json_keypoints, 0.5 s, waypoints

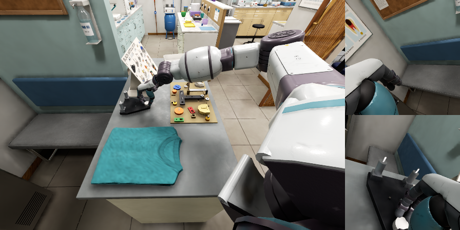R 718 -410 42, 5 3 -100, 96 27 6, 21, tips 21 37 153, 35 78 154, 9 80 154. L 720 175 468, 1 0 -100, -100 0 -1, 119, tips 22 14 152, 30 -130 154, 6 -130 154. Base. Head -47 45. Camera 169 -59 568, 48 -51 -71, -73 -68 0
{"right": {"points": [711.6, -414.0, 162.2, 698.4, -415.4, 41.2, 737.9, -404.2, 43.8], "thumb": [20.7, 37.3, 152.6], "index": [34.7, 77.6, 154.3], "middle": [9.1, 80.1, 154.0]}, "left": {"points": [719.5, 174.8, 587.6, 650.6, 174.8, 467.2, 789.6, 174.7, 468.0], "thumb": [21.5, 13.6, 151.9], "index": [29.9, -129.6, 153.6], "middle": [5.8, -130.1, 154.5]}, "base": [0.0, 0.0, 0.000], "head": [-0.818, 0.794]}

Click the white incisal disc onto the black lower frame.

{"right": {"points": [710.9, -412.8, 152.2, 705.6, -413.4, 31.6, 730.7, -406.2, 33.3], "thumb": [23.2, 64.4, 142.9], "index": [32.0, 63.6, 149.5], "middle": [8.4, 67.2, 149.1]}, "left": {"points": [721.5, 174.5, 586.9, 652.0, 174.4, 467.0, 791.0, 174.5, 466.9]}, "base": [0.5, 0.3, 0.000]}
